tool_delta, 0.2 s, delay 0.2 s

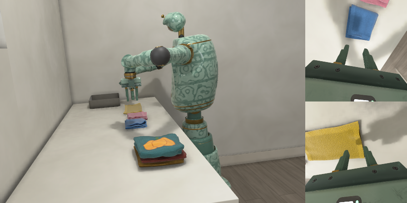R -184 417 2051, 4 99 -14, -15 14 98, 41. L -136 302 1476, 0 100 0, 99 0 14, 41. Base. Camera 1282, -1 22 98, 100 6 0

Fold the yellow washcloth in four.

R505504524500500500500 L500500500 B500500500
